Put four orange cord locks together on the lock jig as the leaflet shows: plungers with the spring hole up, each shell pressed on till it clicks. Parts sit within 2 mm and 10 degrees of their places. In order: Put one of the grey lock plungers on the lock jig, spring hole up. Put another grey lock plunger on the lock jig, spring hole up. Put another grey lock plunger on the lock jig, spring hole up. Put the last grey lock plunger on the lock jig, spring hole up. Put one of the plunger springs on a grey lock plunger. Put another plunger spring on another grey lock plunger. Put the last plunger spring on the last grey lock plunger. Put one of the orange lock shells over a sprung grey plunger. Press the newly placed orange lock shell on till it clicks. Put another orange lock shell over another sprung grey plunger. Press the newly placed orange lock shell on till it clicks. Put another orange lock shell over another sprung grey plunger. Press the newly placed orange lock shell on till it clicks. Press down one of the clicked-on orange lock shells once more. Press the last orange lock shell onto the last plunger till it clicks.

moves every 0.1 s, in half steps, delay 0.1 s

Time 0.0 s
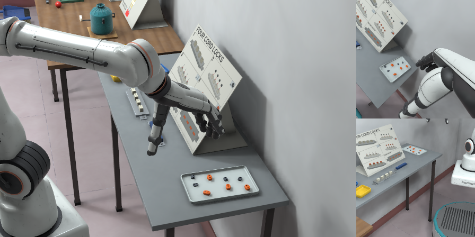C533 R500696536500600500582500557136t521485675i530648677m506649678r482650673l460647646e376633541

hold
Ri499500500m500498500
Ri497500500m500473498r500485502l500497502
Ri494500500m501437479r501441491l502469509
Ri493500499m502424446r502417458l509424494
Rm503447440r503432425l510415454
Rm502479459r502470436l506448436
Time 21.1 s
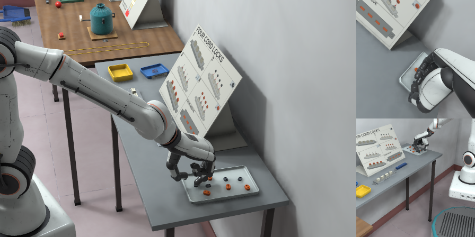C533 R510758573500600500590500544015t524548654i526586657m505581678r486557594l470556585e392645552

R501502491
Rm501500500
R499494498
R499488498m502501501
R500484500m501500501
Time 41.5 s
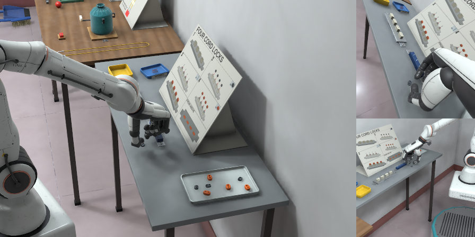C533 R474761624500600500556500583005t524548655i526585656m509562605r486557594l470556585e382645550

R493522504
R496520501
R498514501500500500500
R500508500
R500506500
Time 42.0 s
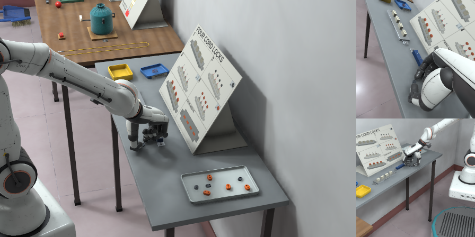C533 R473766625500600500556500583005t524548655i526585656m509562605r486557594l470556585e385645551

Ri499501501
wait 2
R499502498i499502501
Rt500503500i500499501
Rt500505500i500496501
Rt500505500
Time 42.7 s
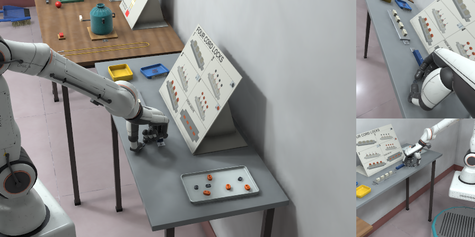C533 R473766625500600500556500583001t524550655i526583656m509562605r486557594l470556585e385645551

R499502498t500504500i500496501
Rt500500499i500499500
Rt500501498i500499499m500500497r500500497l500500497
Rm500500496r500500496l500500496
Rt500503499i500498499m500500495r500500496
Rm500500496r500501496l501501497
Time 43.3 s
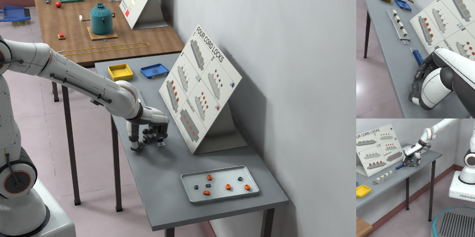C533 R473766625500600500556500583000t524551654i526582656m509562601r486557590l470556581e385645551

Rm500500497
Rm500500498r500501497l500501498
hold
hold
R499496498
R499488498
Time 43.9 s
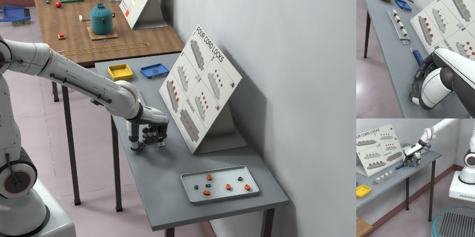C533 R473766625500600500556500583000t524551654i526582656m509562597r486558586l469557578e385645551

R500478500
R500470500
R499452509500504500500
R498436520500510500500
R498448537498516501500
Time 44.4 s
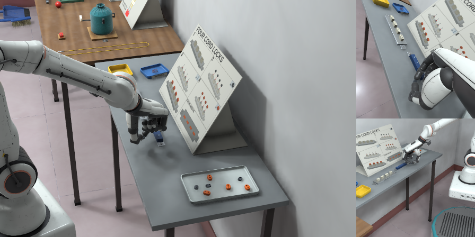C533 R473756627500600500559500581000t524551654i526582656m509562597r486558586l469557578e379645548

R496470550498520501500
R496484556500522500500
R496486558500524500500
R498492556500526500500
R497498554502524499500
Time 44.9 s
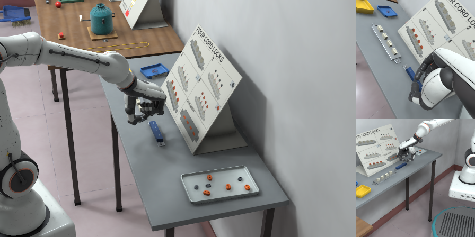C533 R472750642499600499575501567000t524551654i526582656m509562597r486558586l469557578e384645550

R496498552502524499500
R496498556502526499500
R495500567501532497500
R494502578499536498500
R495508580499534498500
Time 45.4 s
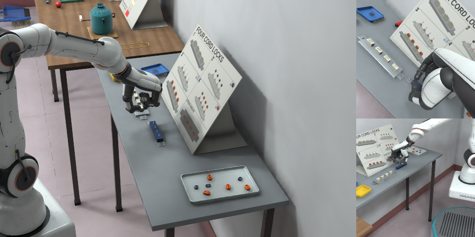C533 R471751659499600500590501544000t524551654i526582656m509562597r486558586l469557578e392646561

R495518573501530497500
R496524552502522499500
R497526524502514499500
R501518502
hold
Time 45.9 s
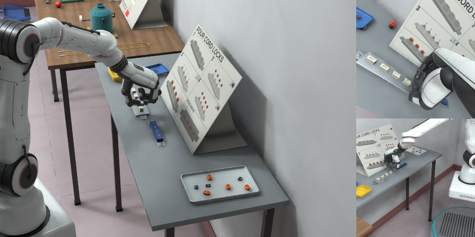C533 R470757671500600500596500527000t524551654i526582656m509562597r486558586l469557578e397649574

R501498496500500500500
hold
R499498498
R499502498
R500508500
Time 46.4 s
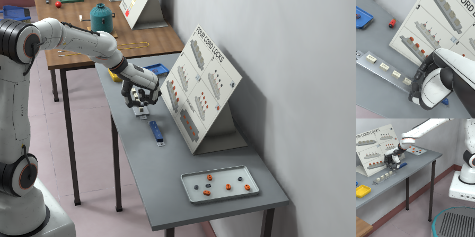C533 R470757671500600500596500527000t524551654i526582656m509562597r486558586l469557578e397649574

R500512500
R499510498
R499508498
R501506496t501502499i500497499
R501506496
